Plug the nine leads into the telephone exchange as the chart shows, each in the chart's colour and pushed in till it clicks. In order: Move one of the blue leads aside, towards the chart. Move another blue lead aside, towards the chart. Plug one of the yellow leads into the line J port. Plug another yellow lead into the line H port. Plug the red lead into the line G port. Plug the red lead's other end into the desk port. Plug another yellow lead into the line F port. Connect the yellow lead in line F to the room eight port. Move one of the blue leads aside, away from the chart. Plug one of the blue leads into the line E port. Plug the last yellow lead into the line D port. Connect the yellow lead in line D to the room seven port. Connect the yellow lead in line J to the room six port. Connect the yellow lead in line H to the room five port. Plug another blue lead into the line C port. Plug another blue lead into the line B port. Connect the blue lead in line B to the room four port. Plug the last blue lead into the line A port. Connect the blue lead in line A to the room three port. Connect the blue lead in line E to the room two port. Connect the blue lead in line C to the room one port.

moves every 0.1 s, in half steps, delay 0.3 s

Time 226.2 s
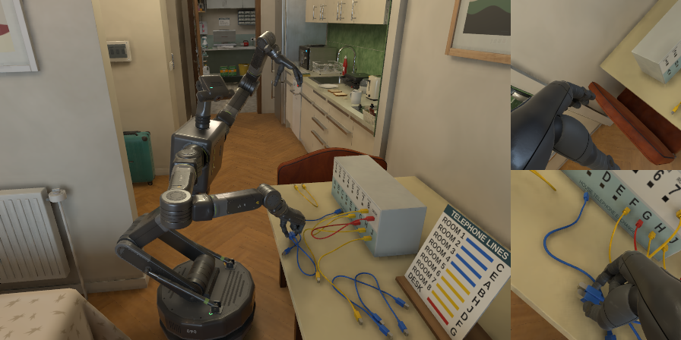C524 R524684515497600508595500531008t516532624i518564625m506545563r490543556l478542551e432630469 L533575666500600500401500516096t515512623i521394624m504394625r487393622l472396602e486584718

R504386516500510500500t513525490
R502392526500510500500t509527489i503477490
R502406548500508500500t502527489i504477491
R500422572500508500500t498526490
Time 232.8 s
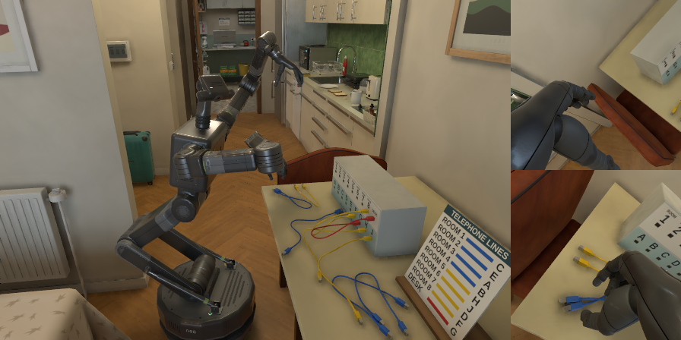C524 R518673611499600508599500511025t515519624i516574626m506544574r490540566l479539560e505615526 L535575664500600499402500518096t515512623i521394624m504394625r487393622l472396602e487584716

B507479443
B506483455
B504489470
B501496488
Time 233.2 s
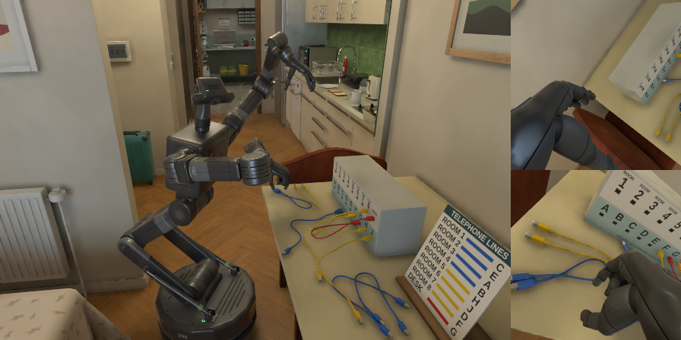C524 R519673583501600509600500494025t515519624i516574626m506544574r490540566l479539560e492615505 L544575632500600500406500535096t515512623i521394624m504394625r487393622l472396602e505584695

hold
hold
hold
hold
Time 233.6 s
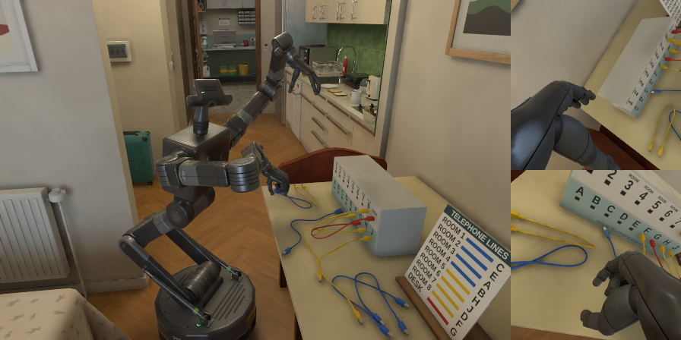C524 R517673573501600509599500487025t515519624i516574626m506544574r490540566l479539560e483615494 L546575620500600500409500541096t515512623i521394624m504394625r487393622l472396602e513584683

hold
hold
hold
hold
